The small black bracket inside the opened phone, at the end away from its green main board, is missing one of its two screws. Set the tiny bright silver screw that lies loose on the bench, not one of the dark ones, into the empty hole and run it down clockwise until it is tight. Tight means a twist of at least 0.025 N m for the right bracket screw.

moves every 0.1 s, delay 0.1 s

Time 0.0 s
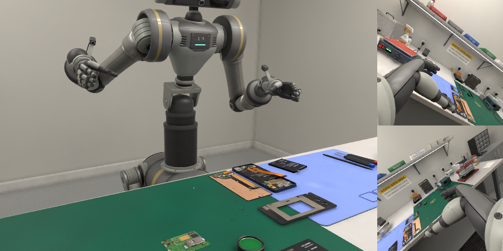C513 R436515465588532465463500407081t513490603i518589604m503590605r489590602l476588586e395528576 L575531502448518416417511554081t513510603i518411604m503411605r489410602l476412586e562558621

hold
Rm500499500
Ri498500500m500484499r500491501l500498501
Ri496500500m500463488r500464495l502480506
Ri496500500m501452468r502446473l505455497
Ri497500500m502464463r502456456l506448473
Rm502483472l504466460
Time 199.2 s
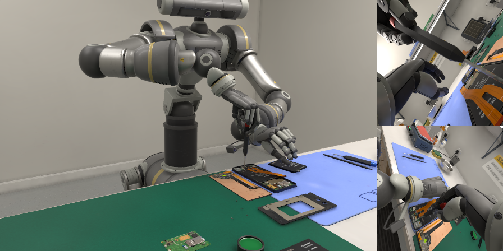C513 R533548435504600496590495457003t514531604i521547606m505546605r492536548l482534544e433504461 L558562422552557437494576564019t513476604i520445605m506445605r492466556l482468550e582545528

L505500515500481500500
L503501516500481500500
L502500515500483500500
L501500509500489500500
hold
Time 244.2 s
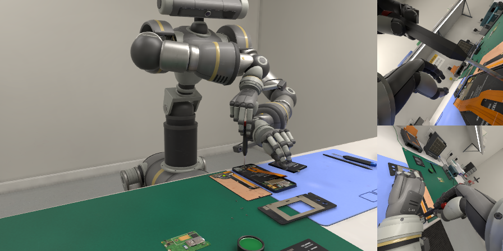C513 R534549437490599487458484411002t512532604i520547605m505546605r492536547l481535543e470499456 L553562415530557423515577563019t513476604i520445605m506445605r492466556l482468550e587541528

R501505498501541497500e535480505
R502505498500549497500e540477508
R501505499500546498500e534482508
R500504499501529499500e521491505
R500504499501511499500t503510496e507498502
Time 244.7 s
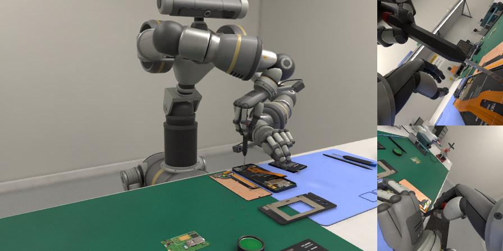C513 R534549437488599495410487458002t512532604i520547605m504546605r492536547l481535543e484490458 L552562415530557423515576563019t513476604i520445605m506445605r492466556l482468550e587541528

hold
hold
hold
hold
hold
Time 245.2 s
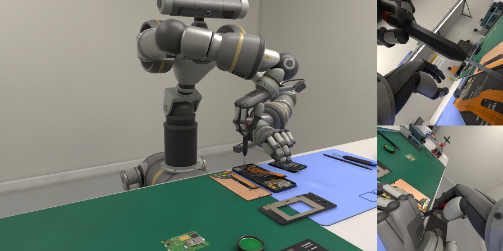C513 R534549437488599496408488462002t513532604i520547605m504546605r492536547l481535543e486489459 L552562415530557423515576563019t513476604i520445605m506445605r492466556l482468550e587541528

R500502500
R500500500t501510497e502494501
R500498500e503491501
R500497501500497500500e502488501
R500497501500481501500e494482500
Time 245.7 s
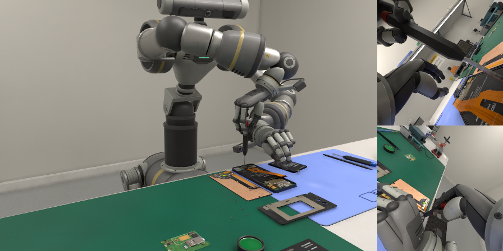C513 R534548437488599496409488461002t513531604i520547605m504546605r492536547l481535543e486486459 L552562415530557423515576563019t513476604i520445605m506445605r492466556l482468550e587541528

R500498501500463502500
R499500501500454502500e475481496
R498501501500452502500
R498501501501452502500
R498500501501453502500e461487498
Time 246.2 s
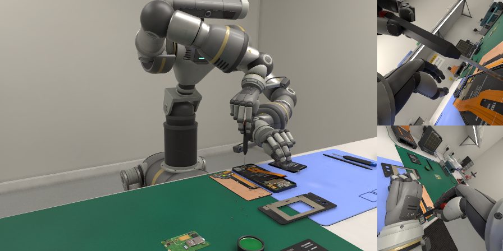C513 R534547437491599488458486411002t513531604i520547605m504546605r492536547l481535543e476477458 L553562415530557423515576563019t513476604i520445605m506445605r492466556l482468550e587541528

R498500501500453501500
R499500500500453501500e455492501
R498501500501453502500
R498501499501452502500e449509504
R498500499500452501500
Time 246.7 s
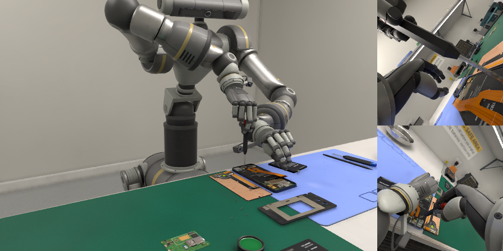C513 R533547437500599485543487411002t513531604i520547605m504546605r492536547l481535543e453473458 L552562415530557423515576563019t513476604i520445605m506445605r492466556l482468550e587541528

R498500499500454501500
R500500499500463501500e485489507
R501501499501472501500
R500500500501475501500
R500501500501477501500
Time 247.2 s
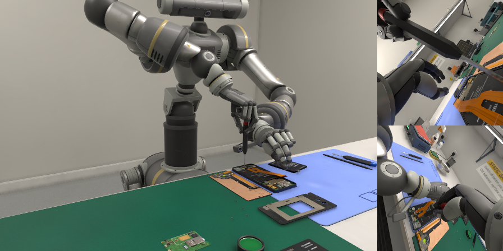C513 R533548437507599489591489459002t513531604i520547605m504546605r492536547l481535543e439471461 L552562415530557423515577563019t513476604i520445605m506445605r492466556l482468550e587540528

R500500498500482500500e518473505
R501499497499487500500e504497500
R500500498500489500500
R499501500500489501500
R500500500500489501500
